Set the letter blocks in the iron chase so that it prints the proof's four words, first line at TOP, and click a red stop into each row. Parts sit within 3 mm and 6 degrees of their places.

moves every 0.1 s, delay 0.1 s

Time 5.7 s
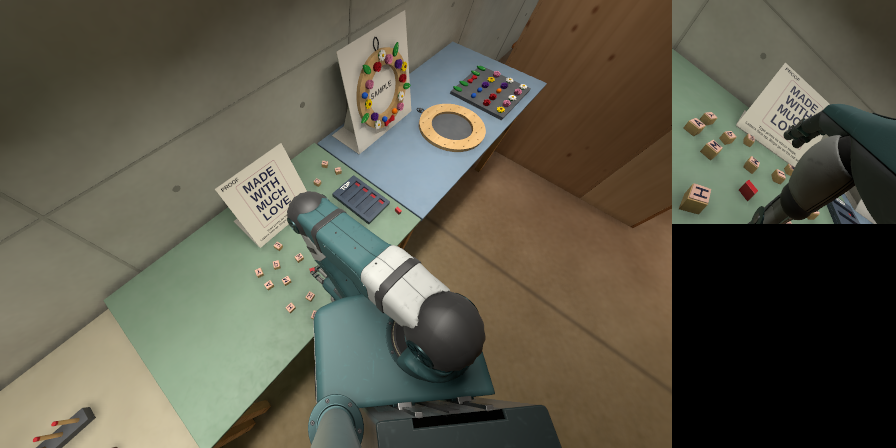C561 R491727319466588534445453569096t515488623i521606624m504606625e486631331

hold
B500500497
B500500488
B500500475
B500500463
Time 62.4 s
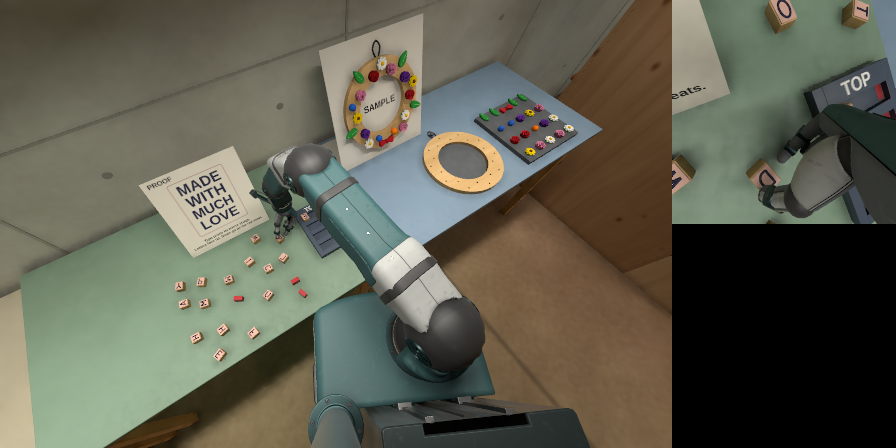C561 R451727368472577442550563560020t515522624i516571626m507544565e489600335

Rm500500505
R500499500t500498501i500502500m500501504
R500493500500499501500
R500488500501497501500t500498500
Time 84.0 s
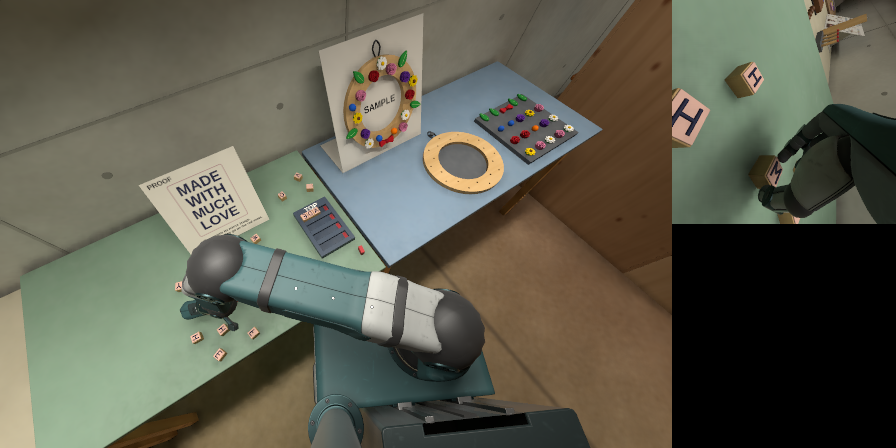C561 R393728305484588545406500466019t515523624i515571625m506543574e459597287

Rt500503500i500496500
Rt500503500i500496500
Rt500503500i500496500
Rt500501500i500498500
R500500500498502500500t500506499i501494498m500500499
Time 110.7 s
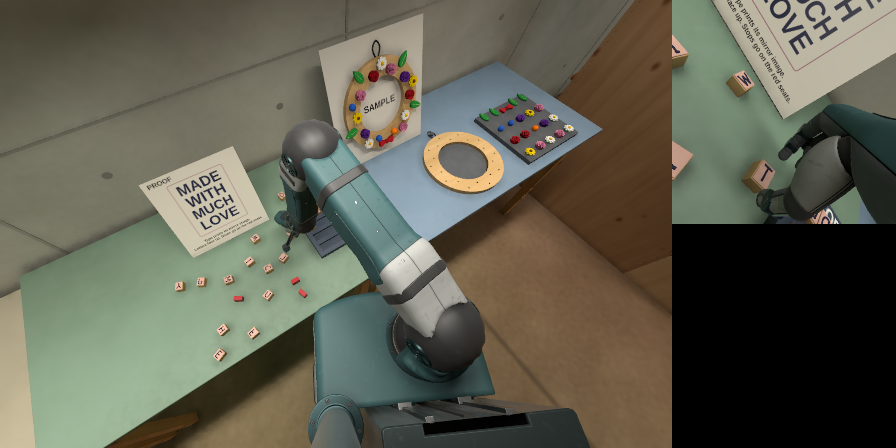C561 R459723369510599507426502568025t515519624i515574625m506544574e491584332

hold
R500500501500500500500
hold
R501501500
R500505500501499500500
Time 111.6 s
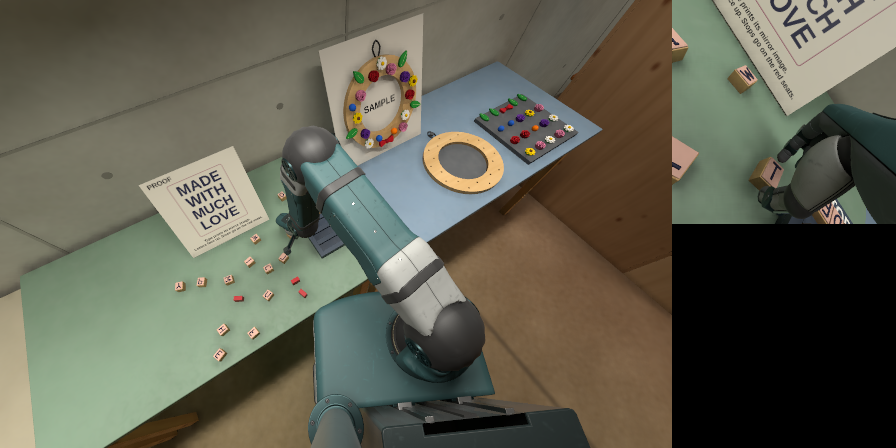C561 R459727369508599508427500568019t515523624i515571625m506544574e490588333

R500502500t500503500i500495500
Ri500495500
Rt500503500i500495500
Rt500501500i500498499
Rt501506499i501493498m500500498
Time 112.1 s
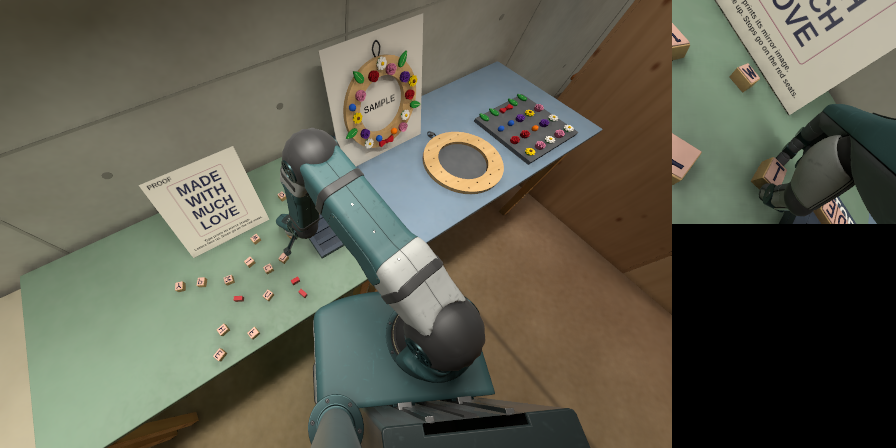C561 R459728370508599508427500568015t515525624i515566626m506544574e490589333

R501499500t501511497i502489496m500500497
R502492500t501513497i502488497m500500497
R505483502501501501500t501513497m500500497
R517474509502505502500m500500497
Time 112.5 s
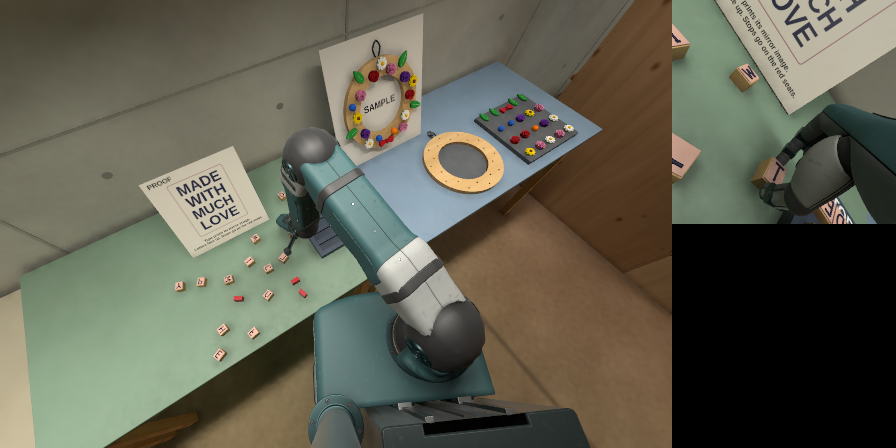C561 R459727369508599508427500568013t515526624i516564625m506544572e490588333

R531470515503509503500m500500497
R544478519504512505500i501488496m500500497
R550491520505514505500
R541501515504511504500m500500497
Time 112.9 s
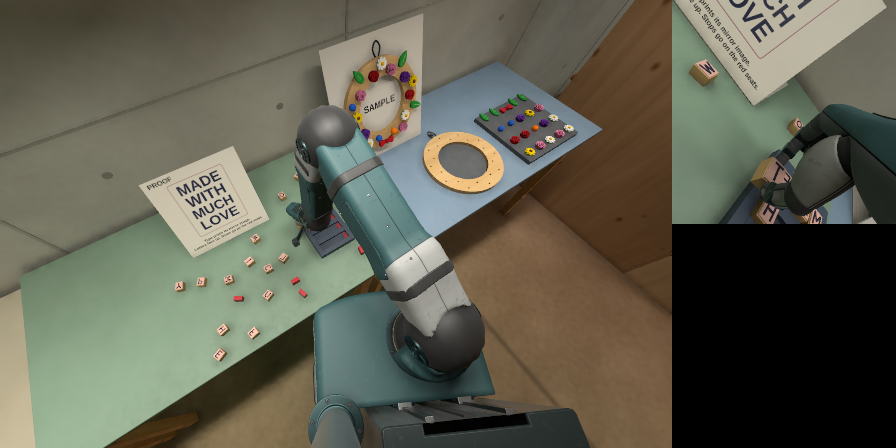C561 R471716375504599512436493576013t515526624i516564625m506544568e499579335

R527506509502507502500
R514505505501504501500m500500497
hold
hold
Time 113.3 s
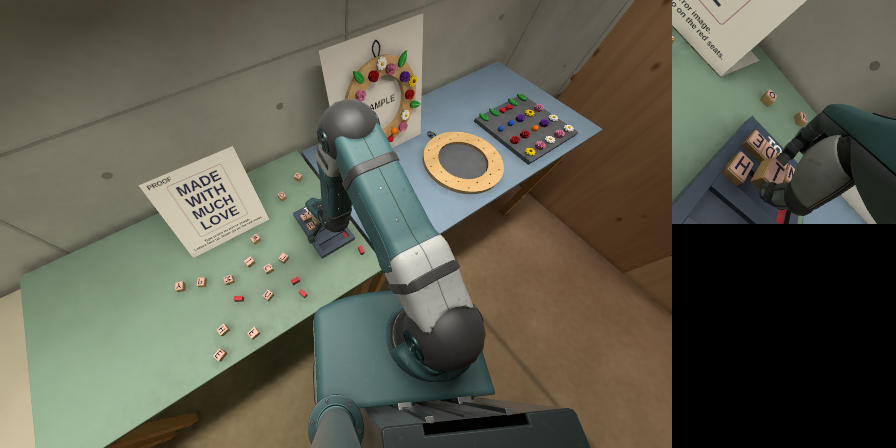C561 R483717380502599515446488583013t515526624i516564625m506544565e505581340

Rm500501499
R501501500
R501506501499500499500
R501510502498500499500
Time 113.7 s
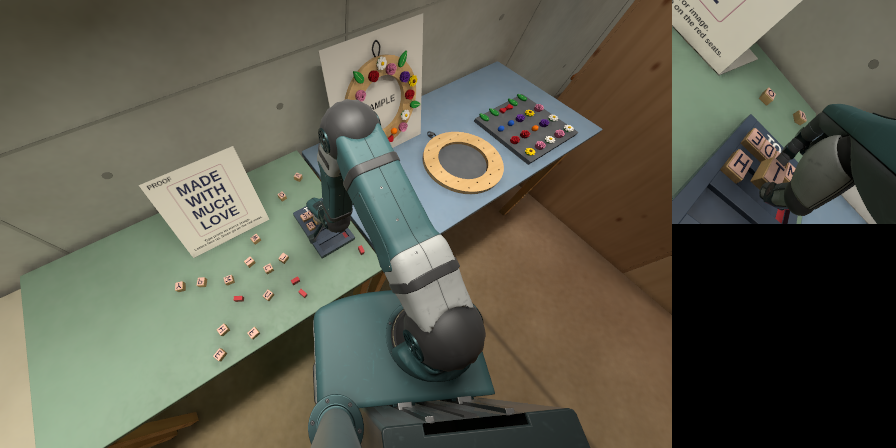C561 R483718380502599515446488584013t515526624i516564625m506545563e506581340

R500510502
R500509501
R500506500
R500504499
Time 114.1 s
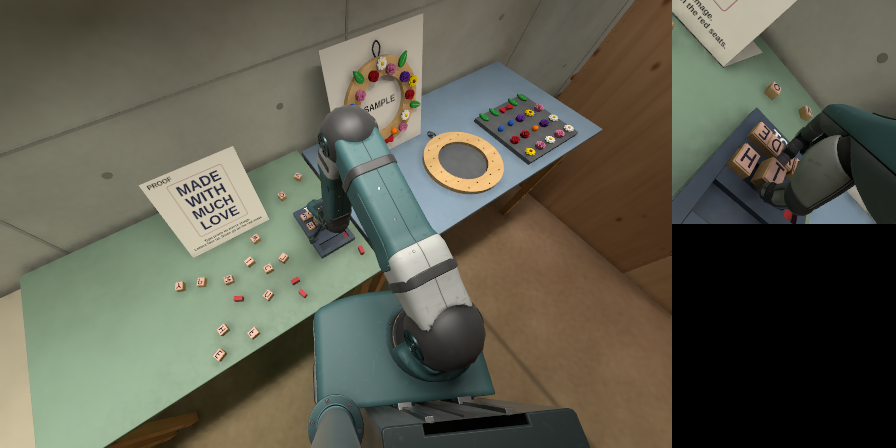C561 R483722380503599514446490584013t515526624i516564625m506545563e505585341

R501503498
R501502498499500500500
R500501500496500498500
R499502501493500497500
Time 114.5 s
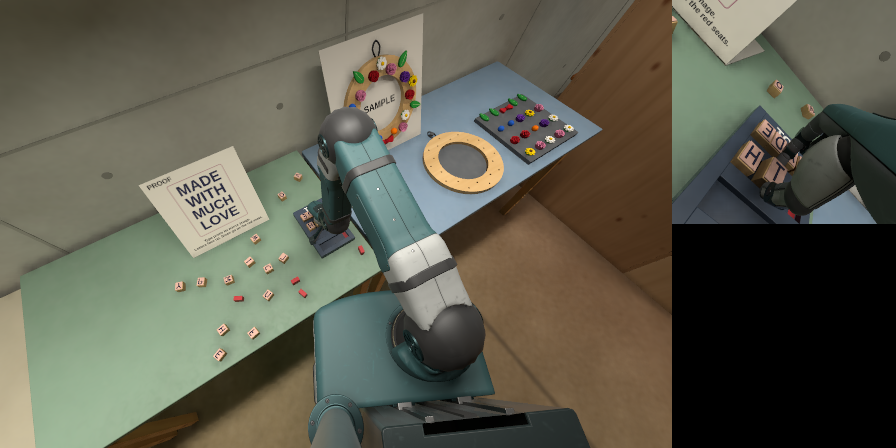C561 R484723380503599513446491584013t515527624i515565625m506545563e505586341

R498504501493500497500
R497505501494500497500
R497504500496500498500
R498502499498500500500
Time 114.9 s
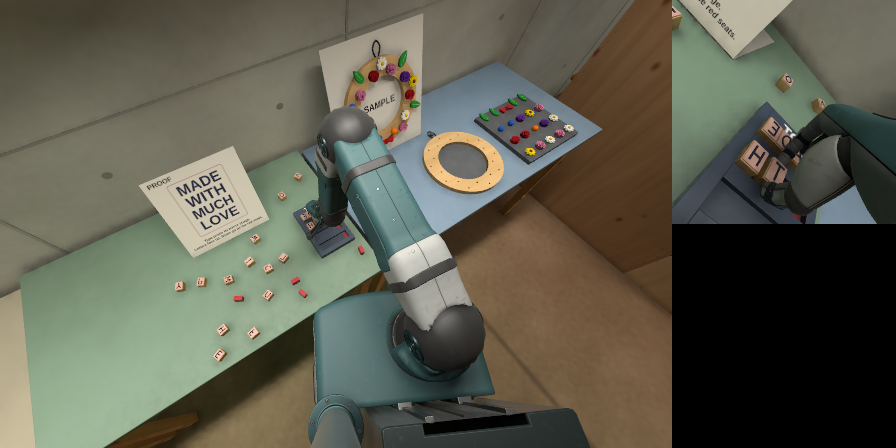C561 R483725380508600503446501584013t515527624i515565625m506545563e505585341

R499501499
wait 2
Rt500509498i501491498
R500499499t500503499i500497499
Rt500499500i500501500
Rt500497500i500503500
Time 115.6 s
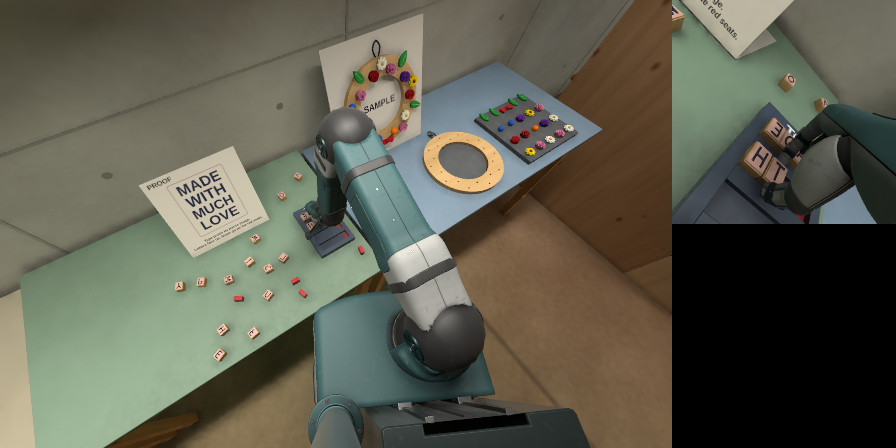C561 R482725380507600502446502584013t515527624i515565625m506545563e505585341

Rt500497500
hold
R501499500
R500493500
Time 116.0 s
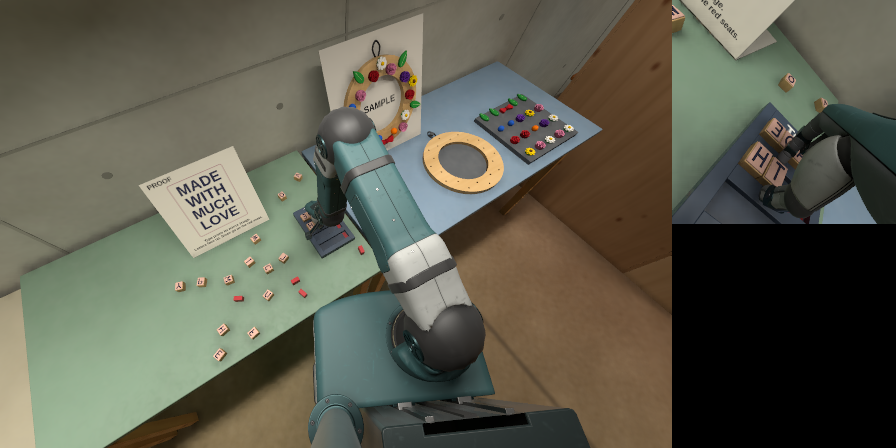C561 R482725380507600502446502584018t515524624i515568625m506545563e504585341

R498487500t500498500i500503500m500500501
R490484497499499500500m500499503
R480485493497498501500m500499506
R466491488495497501500m500500506
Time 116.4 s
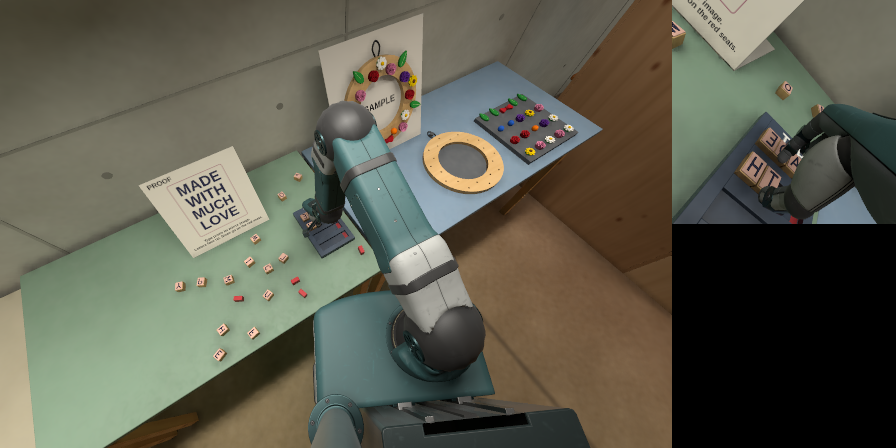C561 R480721379507600502446502584020t515522624i515570625m506545564e504581339

R454497482494496501500i500501500m500500506
R449499478494495501500m500500505
R448500474493495501500m500499504
R448500470493496501500m500500502
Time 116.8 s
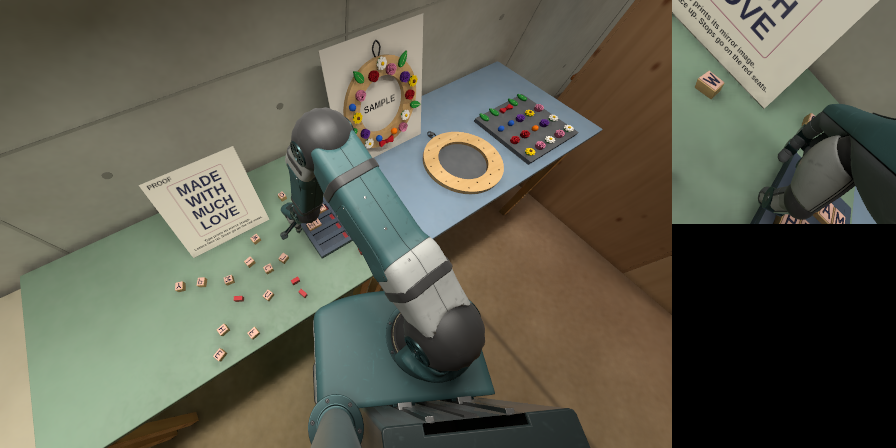C561 R460718370506600493440509579021t515522624i515572625m507544572e495579333

R448500467493496500500m500500501
R449500464493495500500
R452500463494495500500
R458502464495496499500
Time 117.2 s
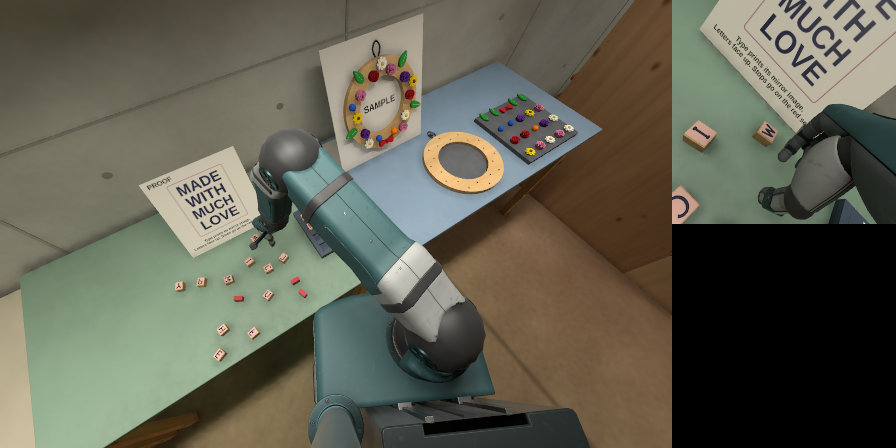C561 R439718356507598483435517574021t515522624i515572625m507544574e484581324

R465504468495497499500
R477508478
R489511489499499500500
R496507495
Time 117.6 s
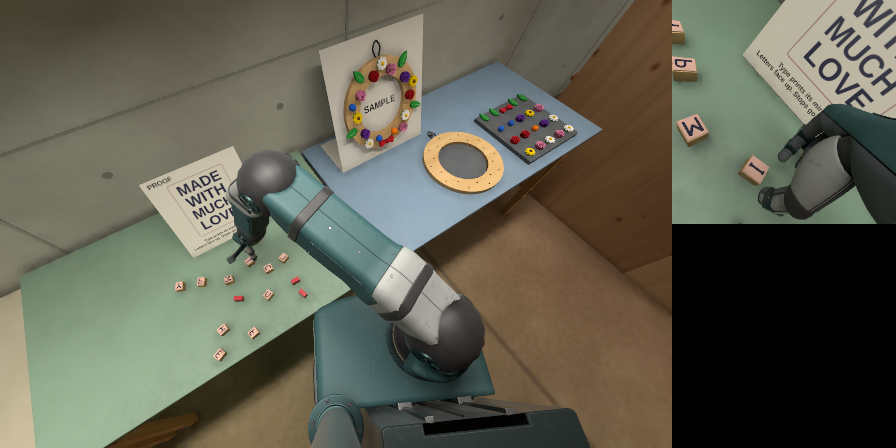C561 R426721345509597478432522570021t515522624i515572625m507544574e476584316

hold
R500500499
hold
R500501500
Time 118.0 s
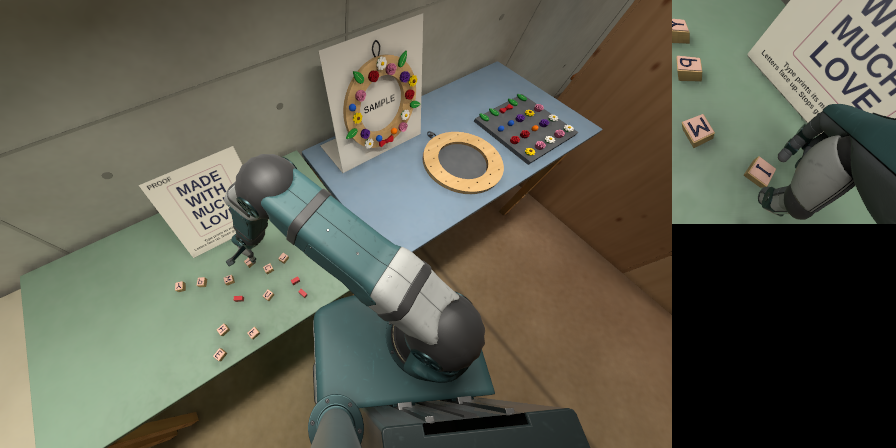C561 R426722344509597478432522570021t515522624i515572625m507544574e475586316

R498508499500500500500
R497515497t500504500i500495500
R496516497500499500500
R497513497i500495500
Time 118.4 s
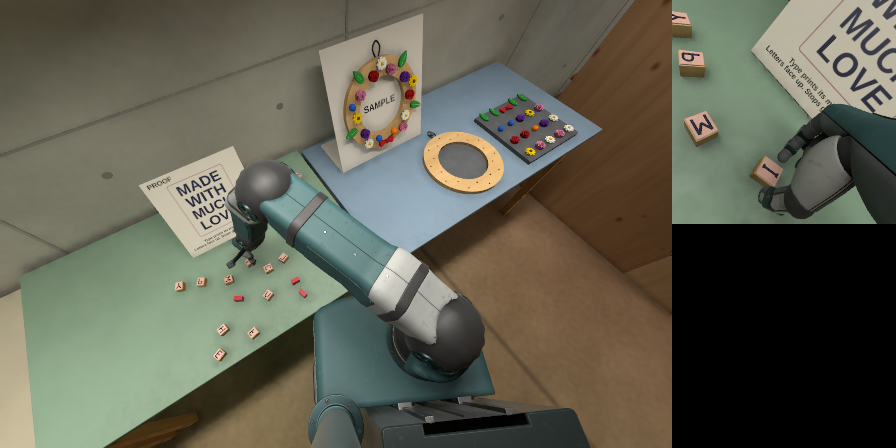C561 R425727343509597477432523569018t515523624i515570625m507544574e474589316

R499508498t500503500i500495500
Rt500503500i500495500
Ri500495500
Rt500499501i500499500
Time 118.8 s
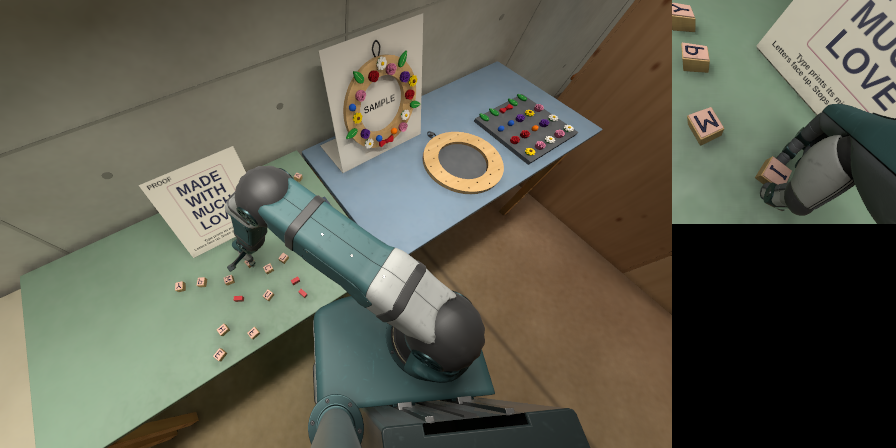C561 R424729343509597478431522569013t515527624i515565626m507544574e473593316

Rt501504499i501495498
Rt501509498i501491497m500500497
Rt502513496i502488496
R500494500t501512497m500500497
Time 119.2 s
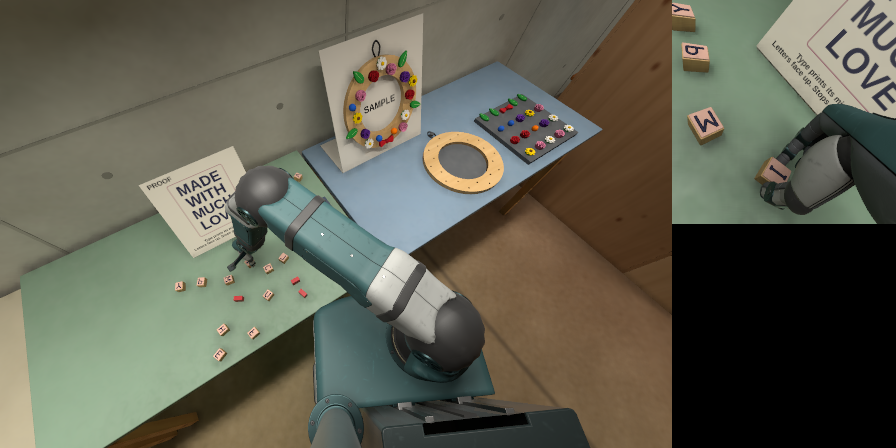C561 R424729343509597478431522569011t515527624i515563625m507544573e473592316

R501487501500501500500t501512497i502488497m500500497
R506483506497508501500m500500497
R513484512493517501500m500500497
R522490521489529502500m500500497
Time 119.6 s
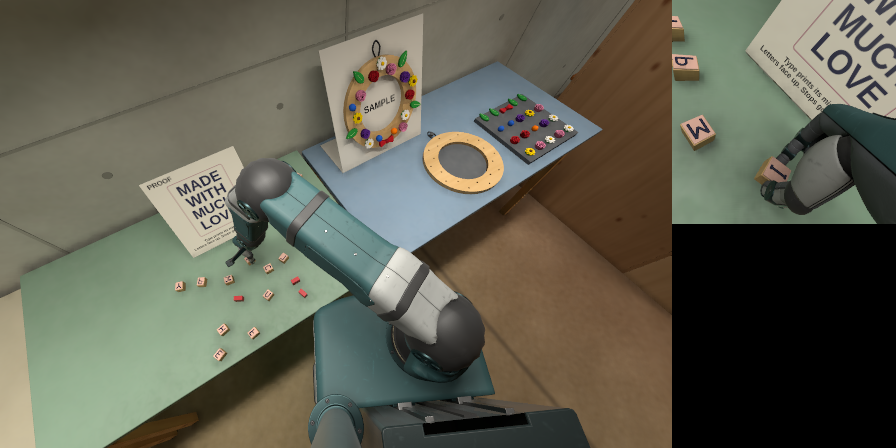C561 R426724344506596474437524574010t515528624i516563625m507544569e474588316

R530497527486540502500
R535501529485546502500m500500497
R537501529485548502500
R539501527486548502500m500500497
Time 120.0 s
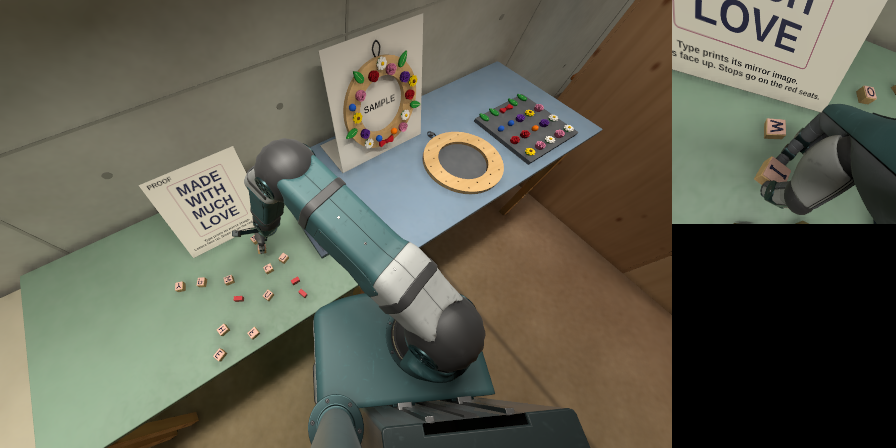C561 R437722354481589458488541591010t515528624i516563625m507544565e481585323

R539501524488546502500
R534504519490539501500
R526508514492530500500
R515511508496518500500
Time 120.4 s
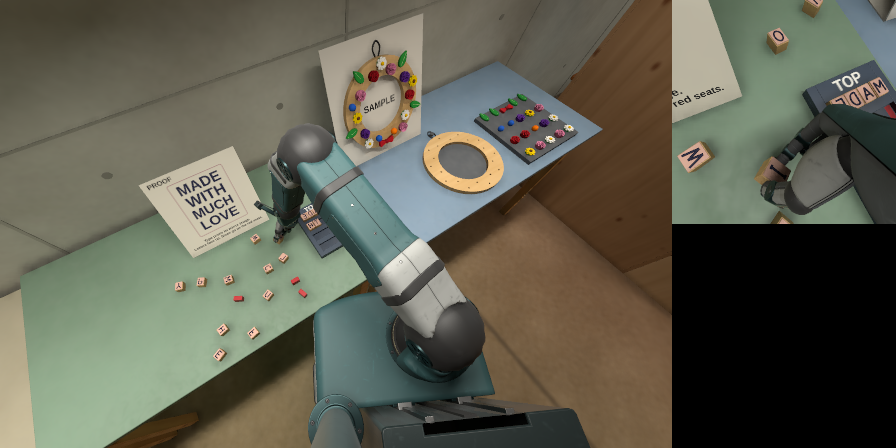C561 R450723363456582463537554575010t515528624i516563625m507544563e489585331

R507513504498508500500
R503510502
R501506501
hold
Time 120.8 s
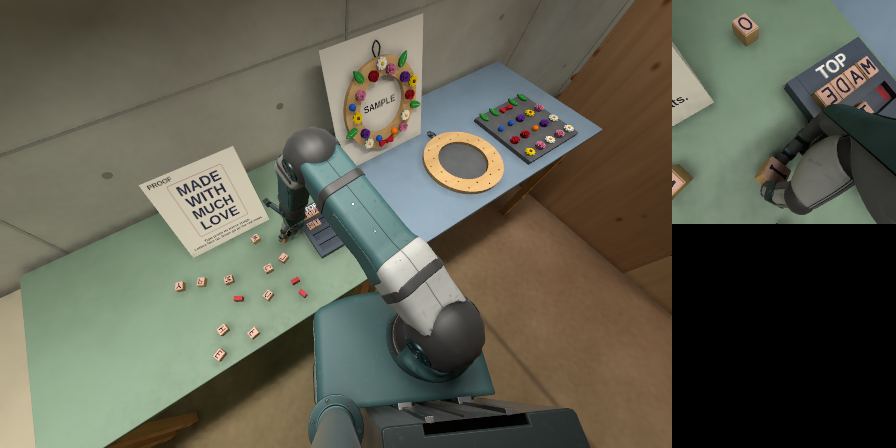C561 R454728365450580468549557565010t515528624i516563625m507544563e490589333

R501501500
hold
hold
R499499499t500509498i501491497m500501500
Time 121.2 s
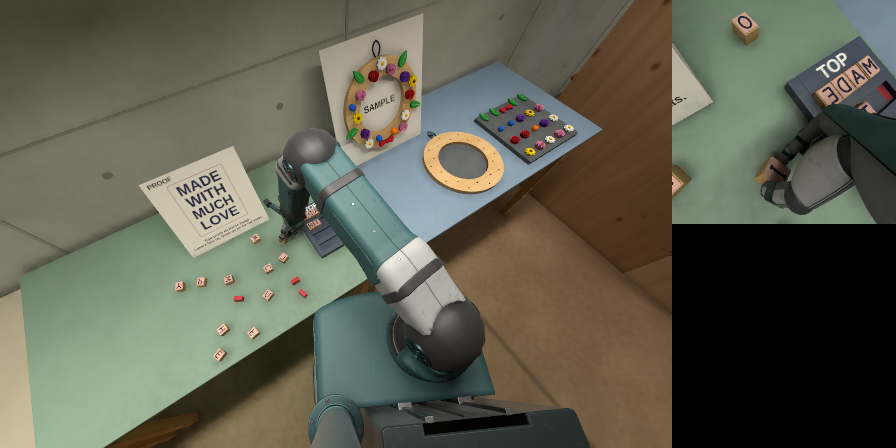C561 R454729366450580468549557566010t515528624i516563625m507544563e490590333

R499498498t500503499i500497499
R499498498500499500500t500499500i500501500m500499500
R498498499t500497500i500503500m500499500
Rt500495500i500505500
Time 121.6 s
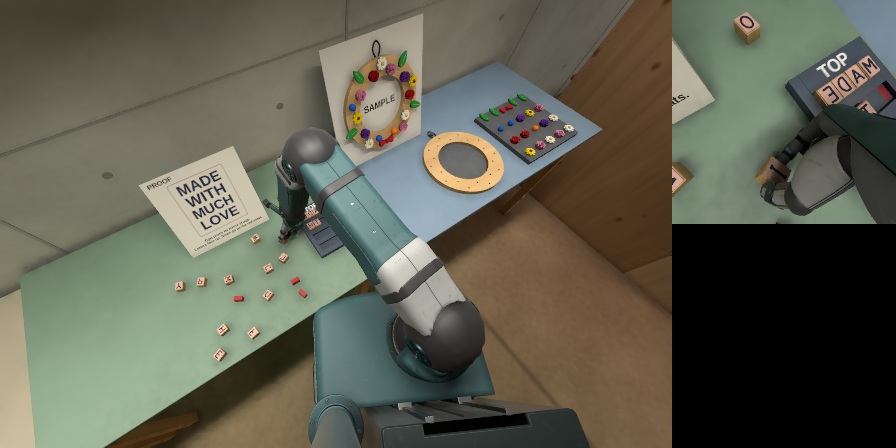C561 R453728365450580467549557566012t515527624i515564625m507544563e490589333

Rt500493500i500509500m500499505
Rt500496500i500507500m499500507
Ri500503500m499501508
Rm500501506
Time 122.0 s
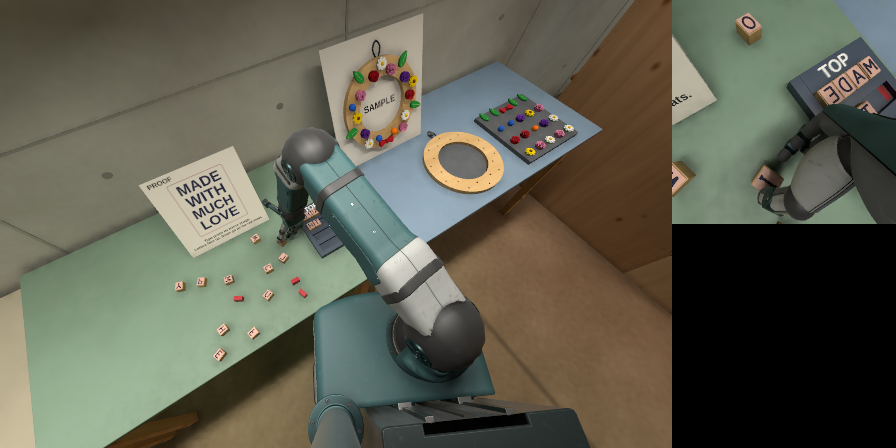C561 R453728365450580467548557566021t515521624i515572625m506543568e490589333

R500498500t500498501i500502500m500500504
R500494499500499500500m500500502
R500489499501497500500m500500502
R500488500504489501500m500500501
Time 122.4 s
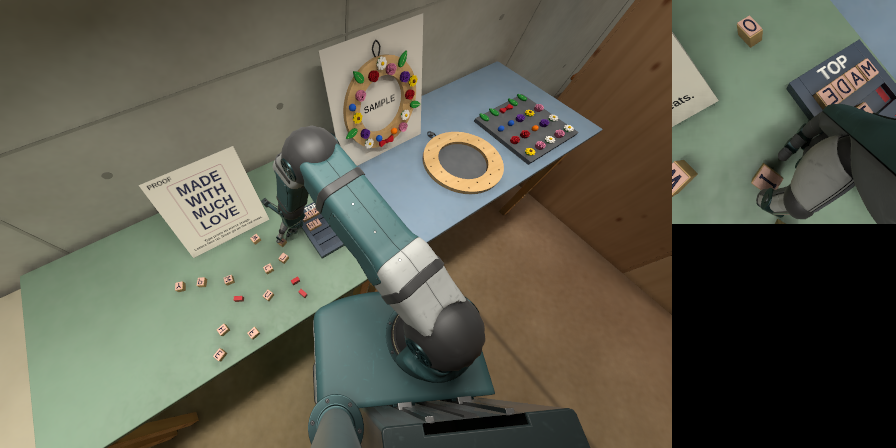C561 R453726365450580467548557567024t515519625i515574625m506544573e490588333

R499489500508480501500
R497493500512469500500
R495497499516461499500
R495499498518458497500
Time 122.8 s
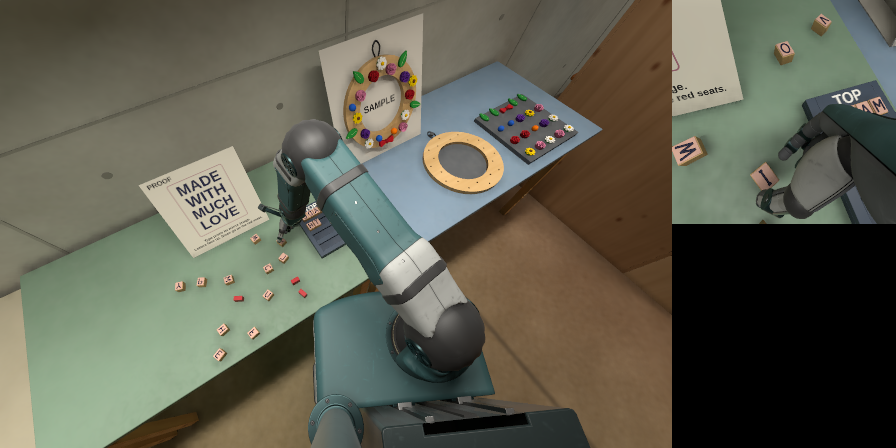C561 R453722365463585463519546587025t515519625i515575625m506543574e491584332

R495499497520458496500
R494499496521458495500
R495499495522459493500
R496501495523461493500
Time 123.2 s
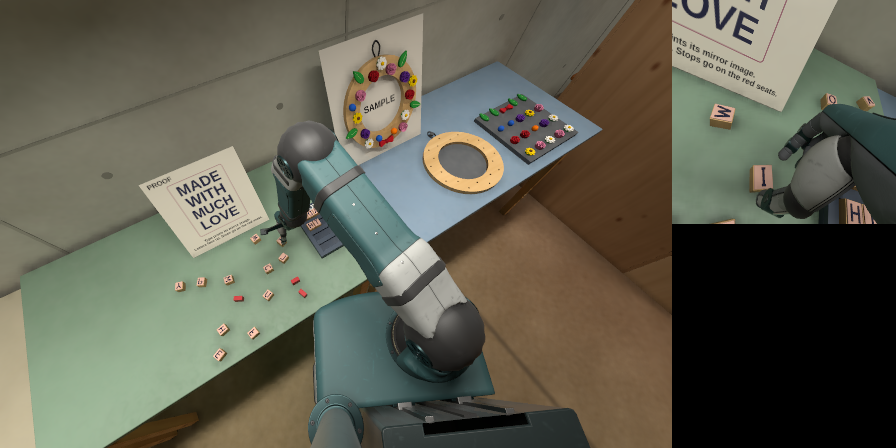C561 R452722364487595473469522593025t515519625i515575625m506543574e489583330

R496503494522465493500
R497503495517474494500
R498502497511484496500
R499502498505492498500
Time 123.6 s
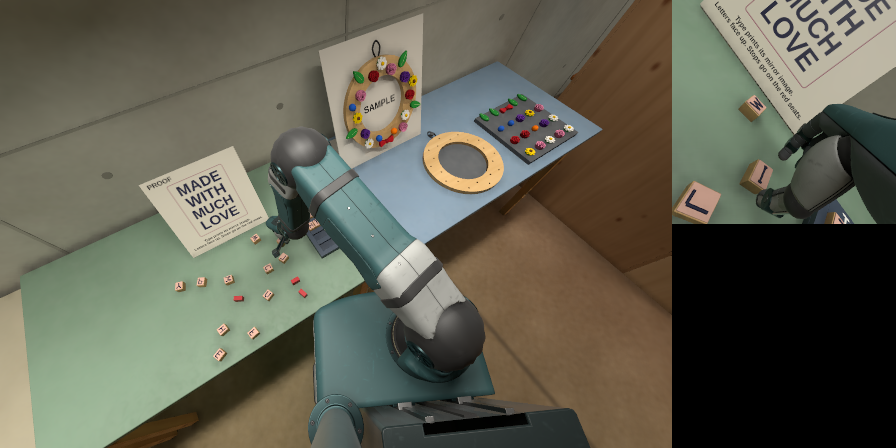C561 R451723363505600505426501568025t515519625i515575625m506543574e487585329

hold
hold
hold
R499505498501498499500
R499510497501497499500t500507500i500495500
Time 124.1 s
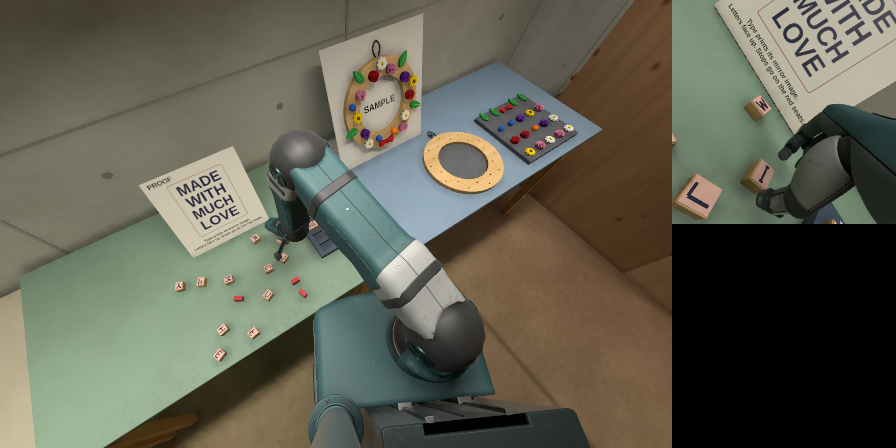C561 R451724363506600508423500564025t515519625i515575625m506543574e486585328

R499511497
R499508499t500507500i500495500
R499504499t500506500i500495500
R500502500t500506500i500495500
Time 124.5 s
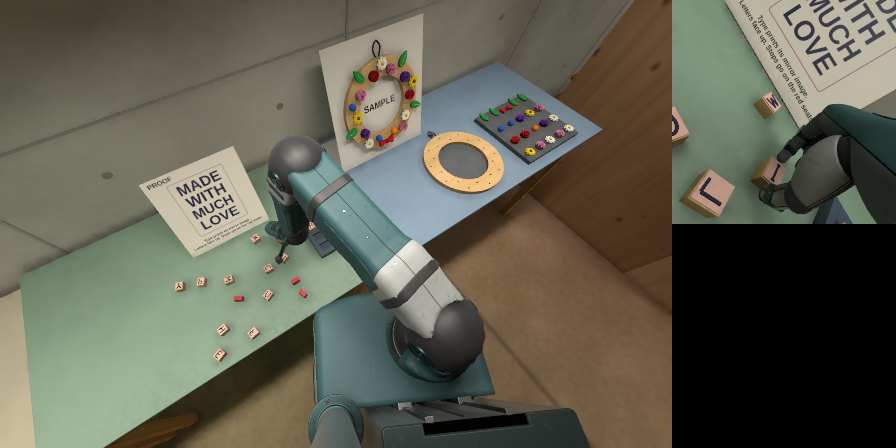C561 R450728362507599509422500562016t515525625i515570625m506543574e485589329

Rt500505500i500495500
Rt500504499i500496499
Rt501508497i501492497m500500498
Rt501513495i502487496m500500497
R500499500m500500497
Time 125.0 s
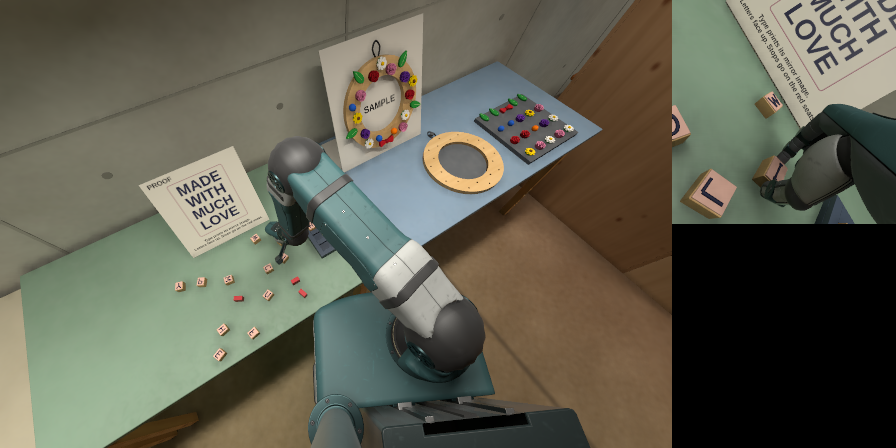C561 R450728362507599509422500562012t515528625i515567625m506544574e485590329

R500493500t501513496m500500497
R501485501m500500497
R507475505501501500500m500500497
R516468511501504501500
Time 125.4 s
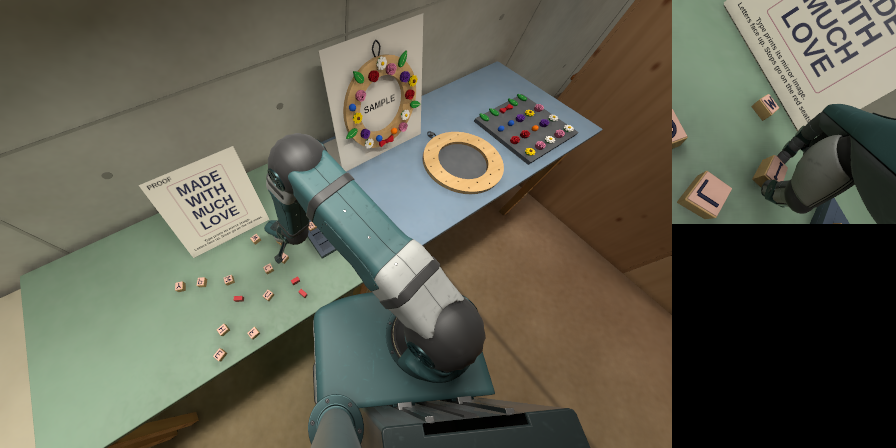C561 R450725362507599509422500562011t515529624i516567625m506544570e485587328

R529472520502508502500m500500497
R540482526503510502500
R547492528504511502500
R550498528504512502500m500500497
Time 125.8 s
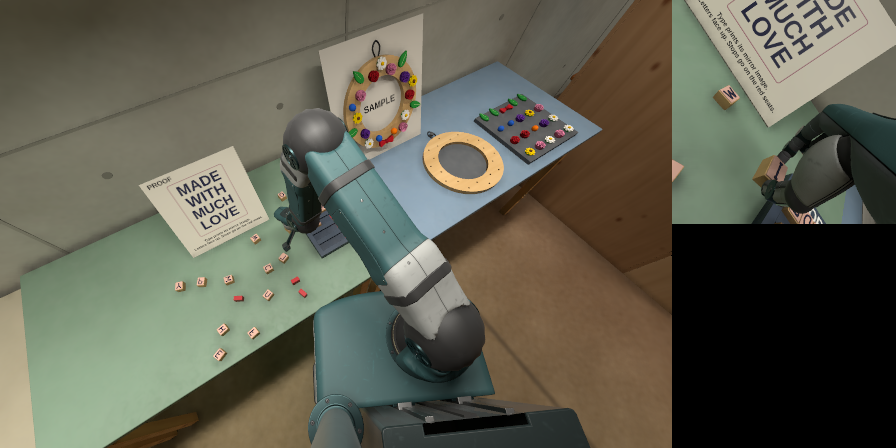C561 R462714370505599511429496570011t515529624i516567625m506544566e494577331

R550503525504512502500
R547506521504511502500
R537509514503508501500t501512497m500501499
R524510509502505500500
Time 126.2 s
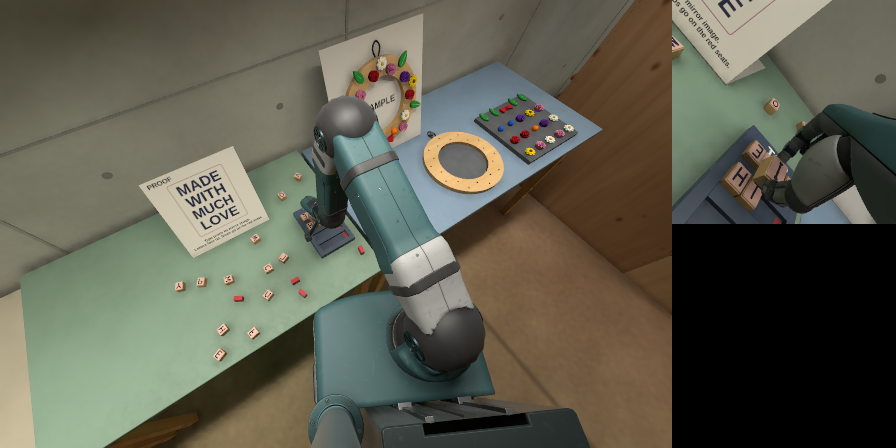C561 R482715381504599516442489581011t515529624i516567625m506544564e505578338

R512506505
hold
hold
hold
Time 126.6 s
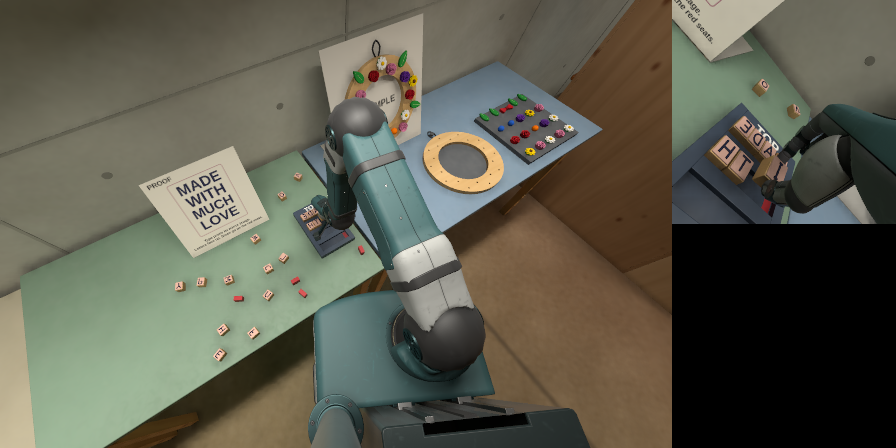C561 R488717383505598518446488583011t515529624i516567625m506545563e509581341

R502506500500501501500
R503512500500502502500
R502512499
R500509499
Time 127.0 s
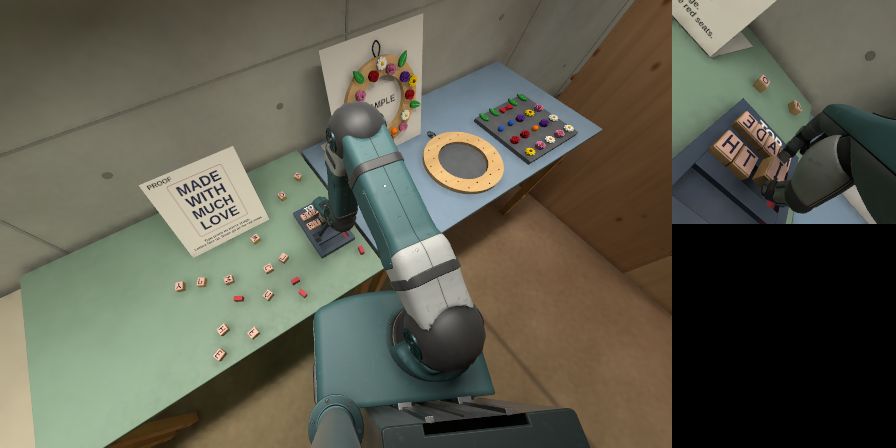C561 R489720383504598518447487584011t515529624i516567625m506545563e509584342

R500506500
R500504500
R501502499
R501501498
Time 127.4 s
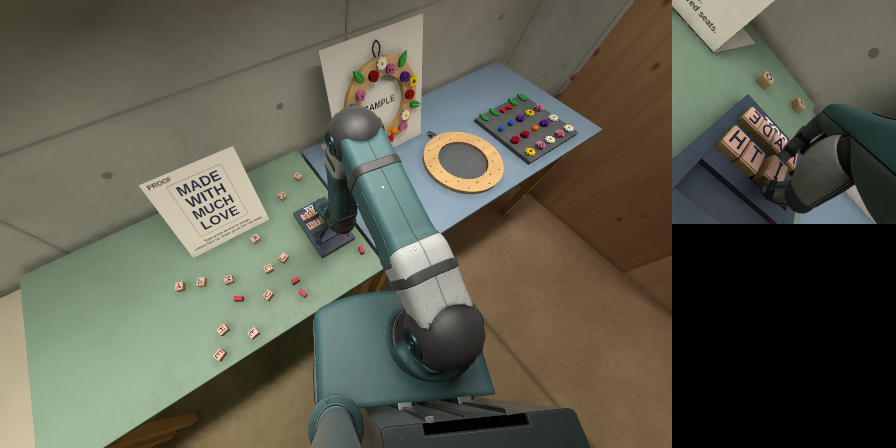C561 R489723383504598518448487584011t515529624i516567625m506545563e508587343

R500502499496500499500
R499503501493500497500
R498504501492500497500
R497504501493500498500
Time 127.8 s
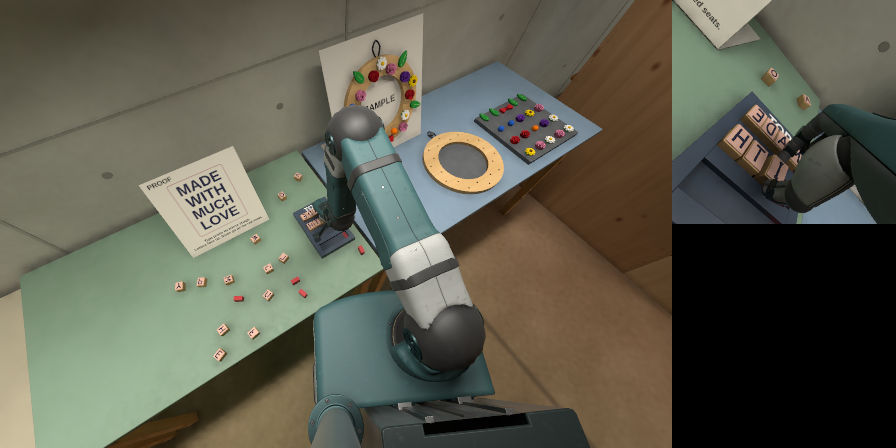C561 R488724383507599512447494585011t515530624i516568625m506545563e508586343

R498504500496500499500
R498503499
hold
hold
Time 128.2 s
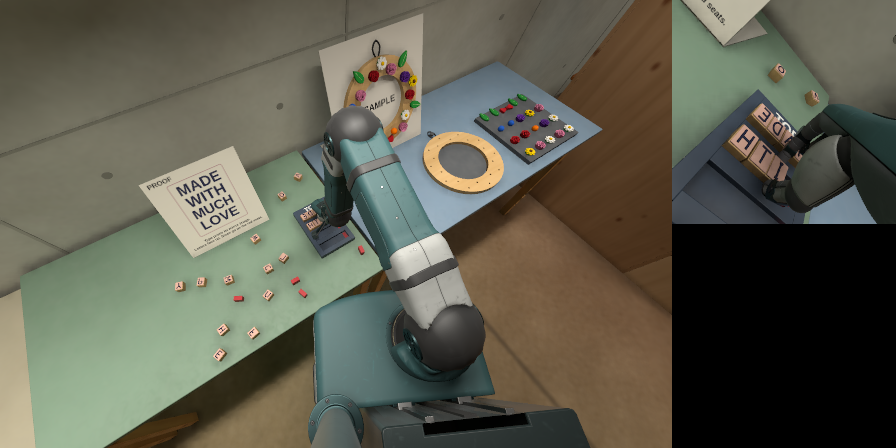C561 R487726382508599507448499585011t515530624i516568625m506545563e508586343

hold
R500499499t501506499i500493499
Rt500501500i500500501
Rt500498500i500502500
Rt500497500i501503500
Rt500497500
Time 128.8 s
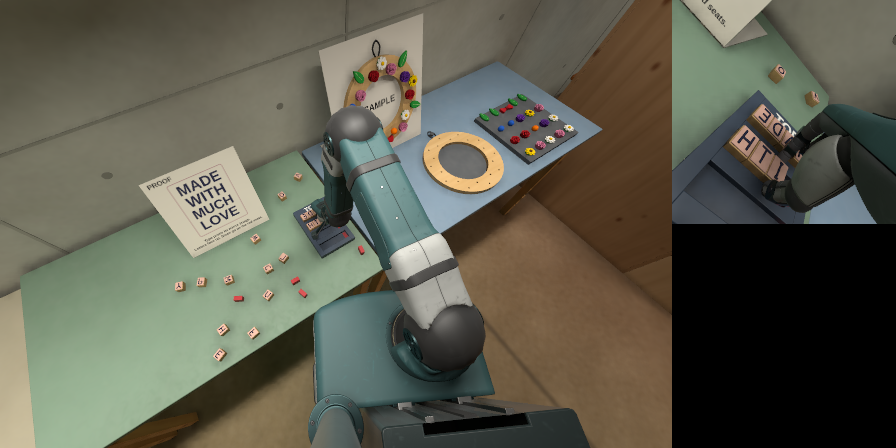C561 R487725382508599507447498585013t515529624i515570626m506545563e508586343

hold
Rt500497500i499499500m500499503
R501499500m500499506
R500494500t501497500m500498507
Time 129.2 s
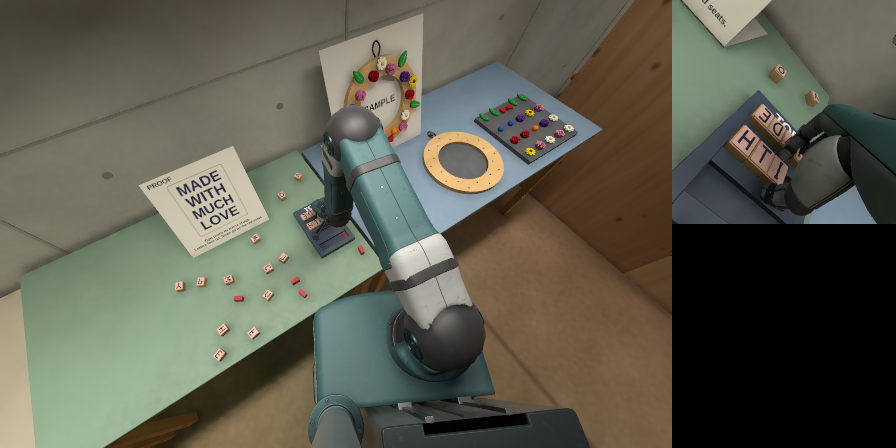C561 R487725382508599507447499585017t514525624i515571626m506544565e508586343

R499488500499500500500t501497500i500501499m500500506
R492484500498499500500m500500502
R482483500498498500500t500498500i500501500m500500502
R468490498496497501500m500500502
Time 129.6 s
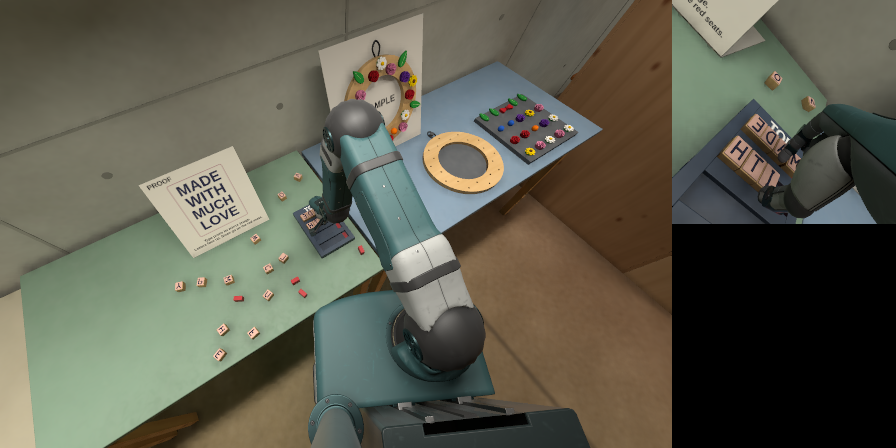C561 R485720382508600505447500585020t515522624i515571625m506543571e507582341

R456497497494496501500
R449499495493495500500m500500502
R446500492492495500500m500501502
R444500488492496500500
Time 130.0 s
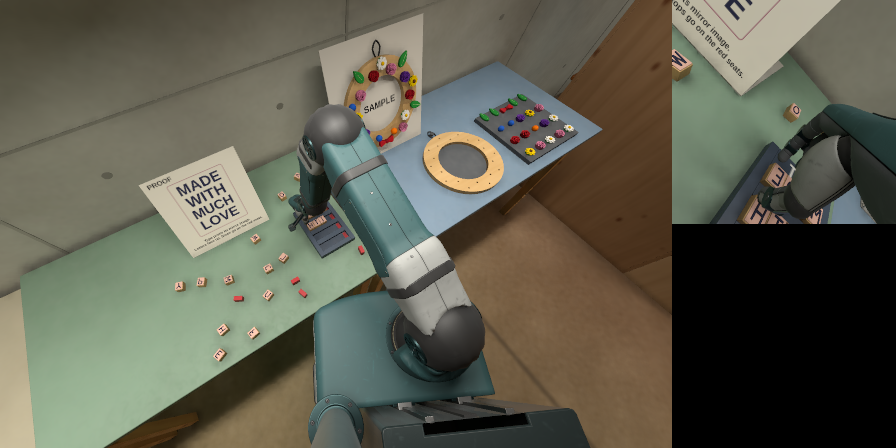C561 R466718380508600497441507581021t515522624i515572626m507543573e500580336

R443499485493495500500
R443499482494495499500
R445500480493496499500
R451502480494496499500
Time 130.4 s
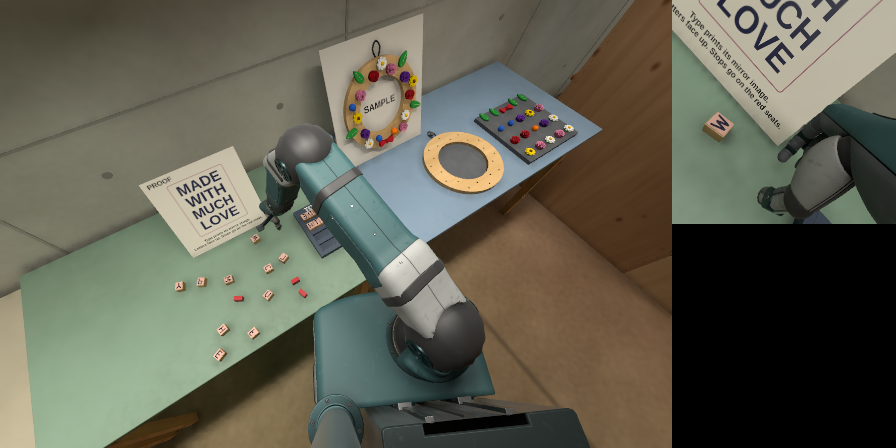C561 R442718373510599486436517575021t515522624i515572626m507544574e488584330

R460505481496497499500
R474508487497498499500
R487510493
R496507498
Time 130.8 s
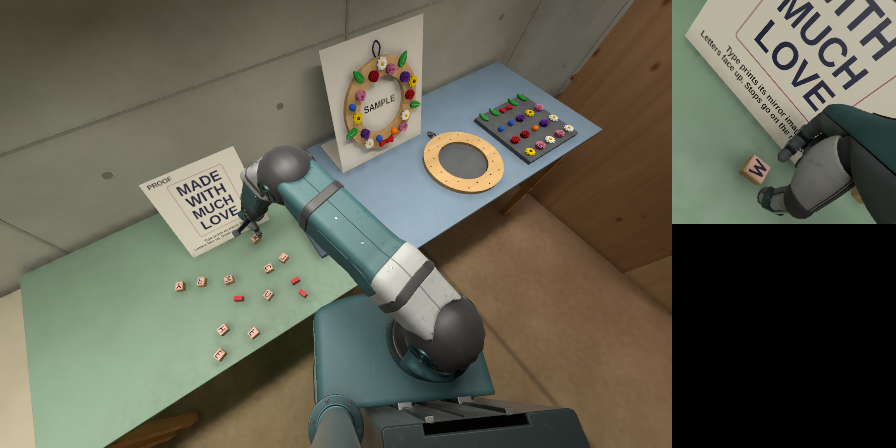C561 R428721367513597481434523571021t515522624i515572626m507544574e481590325

hold
R500500499
hold
R500501500
